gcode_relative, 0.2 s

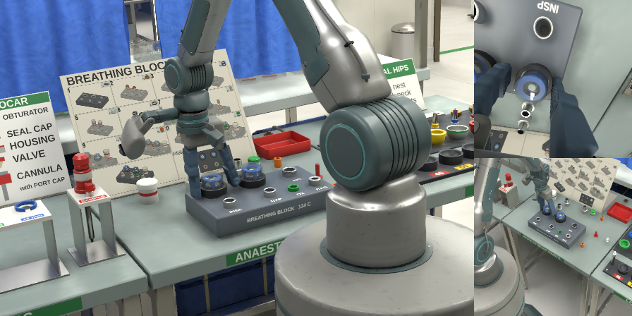R 515 138 62, 0 0 -100, -4 100 0, 69. Base. Camera -941 559 673, 89 -31 -34, -35 -93 -6

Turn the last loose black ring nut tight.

G91 G1 X-12.6 Y-4.5 Z-0.5 A-0.2 B-0.2 C24.2 S68.7
